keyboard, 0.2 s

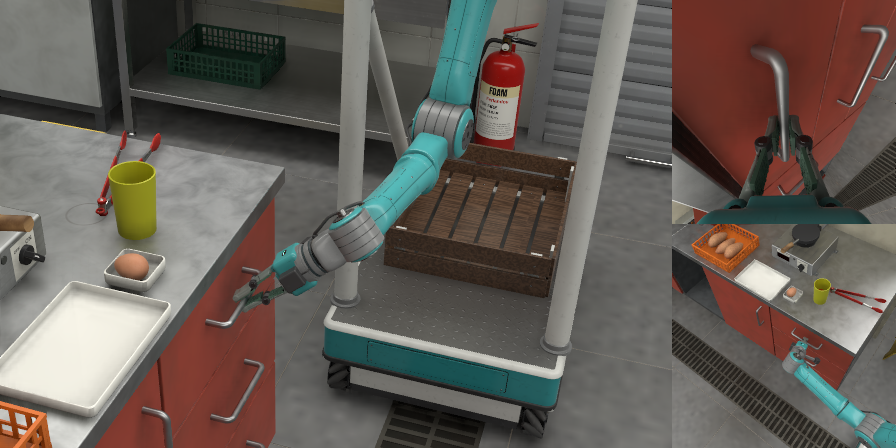R -126 1068 1388, -80 60 1, 59 79 -19, 11. Camera 1762, 2 55 84, 100 -3 0

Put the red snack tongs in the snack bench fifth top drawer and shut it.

> d5 r1 s2 x11
